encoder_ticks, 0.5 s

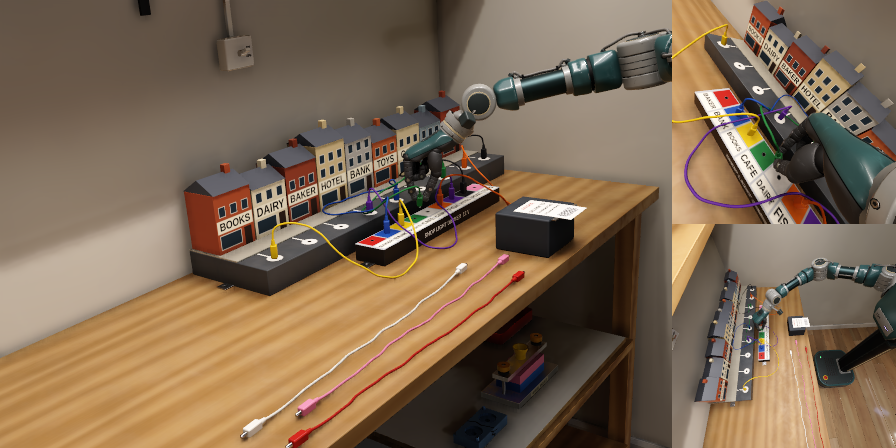R joints 77 36 -90 67 88 -36 0, 713 -118 82, 4 13 -99, 87 48 10, 0, tips 15 35 125, 16 56 126, 7 45 64, -10 43 57, -22 42 51. Torso joints 693. Base. Camera -160 1148 550, 62 -71 -32, -77 -64 -8
2922,2460,1028,2805,3051,1640,2052,0,15,35,125,16,56,126,7,45,64,-10,43,57,-22,42,51,693,0,0,2048

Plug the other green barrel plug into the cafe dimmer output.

2886,2444,1100,2696,3243,1594,2027,0,18,56,117,20,36,117,7,45,64,-11,42,57,-22,42,51,692,0,0,2048
